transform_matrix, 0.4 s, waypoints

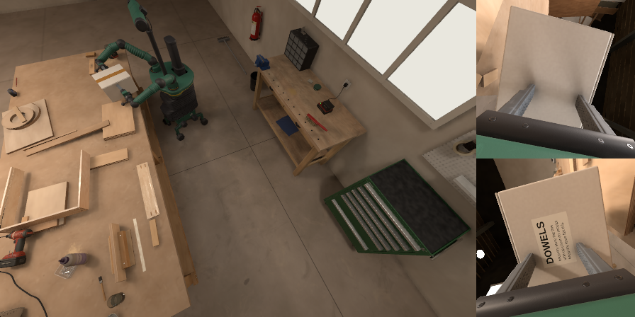R 559 -133 219, 5 100 -1, 0 -1 -100, 80. L 557 127 221, 5 -100 1, 1 1 100, 80. Base. Camera 652 1901 1493, -33 -32 -89, -75 67 4
right matrix: 0.999 -0.001 0.050 0.559 -0.050 -0.012 0.999 -0.133 0.000 -1.000 -0.012 0.219; gripper: 0.080
left matrix: 0.999 0.005 0.054 0.557 0.054 0.012 -0.998 0.127 -0.006 1.000 0.011 0.221; gripper: 0.080
base: 0.000 0.000 0.000

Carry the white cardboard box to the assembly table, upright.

right matrix: 0.999 0.001 0.046 0.556 -0.046 0.004 0.999 -0.117 0.001 -1.000 0.005 0.226
left matrix: 0.999 0.003 0.052 0.554 0.052 0.003 -0.999 0.111 -0.003 1.000 0.003 0.225
base: -0.006 -0.015 -0.046
